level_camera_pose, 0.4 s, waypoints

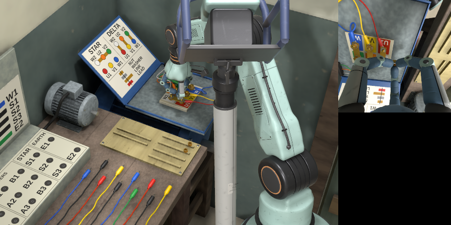R 48 1264 1477, 0 100 0, -73 0 -68, 7, tips 0 -12 132, 10 6 132, -10 6 132. Base. Camera 1344, 1 67 74, 100 -2 0
R512816619500600500427500432007t500500500i500500500m500500500 B500500500

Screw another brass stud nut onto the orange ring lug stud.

R512820638499600501449501414000t500504497i493497495m506496495
